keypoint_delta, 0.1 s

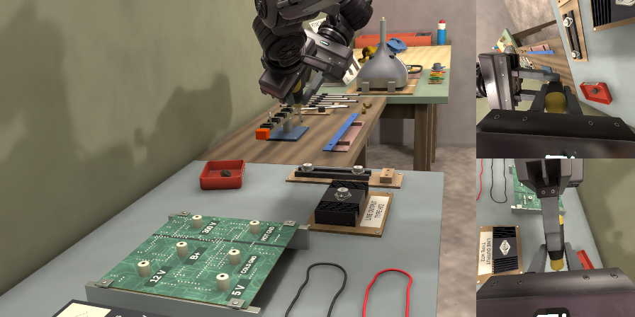R 97 188 988, -60 68 -42, -79 -41 45, 32. L 91 179 967, 16 58 80, -59 70 -39, 29. Base. Camera 397, -2 30 95, 100 8 0

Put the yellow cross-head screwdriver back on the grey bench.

R500500500476487514526513486 L500500499488513493511486508 B500500500
